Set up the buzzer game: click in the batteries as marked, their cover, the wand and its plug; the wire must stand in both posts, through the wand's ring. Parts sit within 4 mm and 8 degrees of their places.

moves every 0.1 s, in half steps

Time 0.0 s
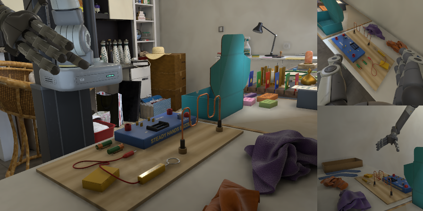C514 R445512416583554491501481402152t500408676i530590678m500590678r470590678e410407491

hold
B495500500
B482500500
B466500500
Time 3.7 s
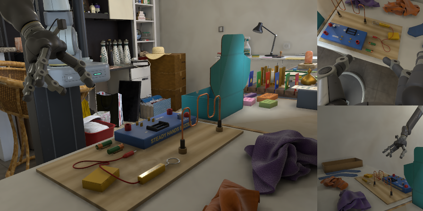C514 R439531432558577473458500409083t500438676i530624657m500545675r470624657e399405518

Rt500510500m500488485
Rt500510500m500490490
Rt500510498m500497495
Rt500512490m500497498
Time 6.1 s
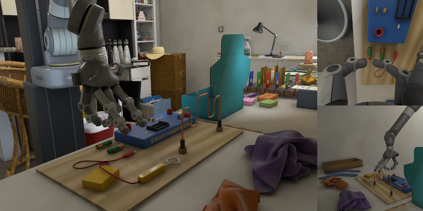C514 R459559423505600498578495438013t500480658i530625657m500517660r470625657e428421490

R507532497498498502500
R502516498
R500504500
R500500500
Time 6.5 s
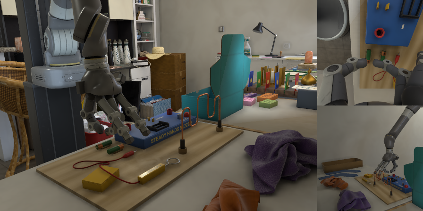C514 R460563423504600497579495439013t500481658i530625657m500517660r470625657e430423488

hold
hold
R492506499
R486514498500502500500
R490520499
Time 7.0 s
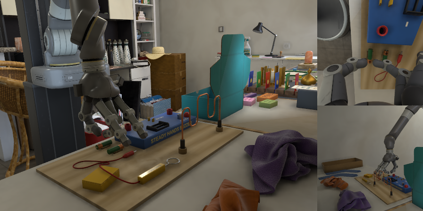C514 R458565422504600497578495438013t500481658i530625657m500517660r470625657e430424487

R498520500
R500520500
R500518500
R500514500
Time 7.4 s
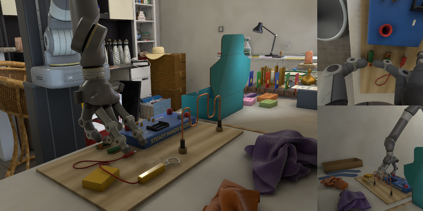C514 R458569423504600497578495438013t500481658i530625657m500517660r470625657e431426485

R500510500
hold
hold
hold
Rt500505500m500495500
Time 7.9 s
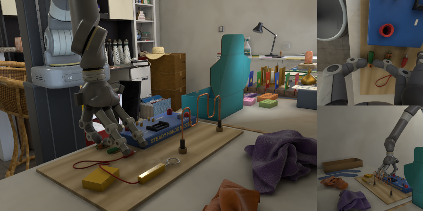C514 R458571422504600497578495438013t500481658i530625657m500517660r470625657e431426484

hold
Rt500505500m500495500
Rt500504500m500499500
Rt500500499m500498499
